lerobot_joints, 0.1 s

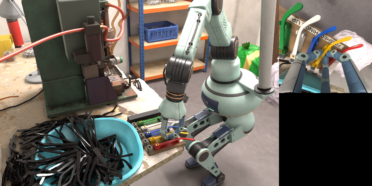R joints -37 29 83 -16 53 -44, 490 328 28, 13 -1 -99, 2 100 0, 8, tips 0 -16 148, 8 5 146, -9 5 147. Torso joints 50. Base. Camera 848 926 593, -34 -80 -49, -92 40 -3
{"j1.pos": -36.9, "j2.pos": 28.8, "j3.pos": 82.8, "j4.pos": -16.2, "j5.pos": 52.6, "j6.pos": -44.1, "grip.pos": 6, "thumb_x.pos": 0.0, "thumb_y.pos": -16.3, "thumb_z.pos": 147.7, "index_x.pos": 8.5, "index_y.pos": 5.1, "index_z.pos": 146.4, "middle_x.pos": -8.6, "middle_y.pos": 5.2, "middle_z.pos": 146.8, "t1.pos": 50.5, "forward.pos": 0.0, "left.pos": 0.0, "turn_left.pos": 0.0}

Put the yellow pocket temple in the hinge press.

{"j1.pos": -36.9, "j2.pos": 28.7, "j3.pos": 82.7, "j4.pos": -16.1, "j5.pos": 52.8, "j6.pos": -44.2, "grip.pos": 3, "thumb_x.pos": 0.0, "thumb_y.pos": -14.0, "thumb_z.pos": 147.2, "index_x.pos": 8.5, "index_y.pos": 3.3, "index_z.pos": 145.8, "middle_x.pos": -7.9, "middle_y.pos": 2.9, "middle_z.pos": 146.1, "t1.pos": 50.5, "forward.pos": -0.1, "left.pos": 0.1, "turn_left.pos": 0.0}
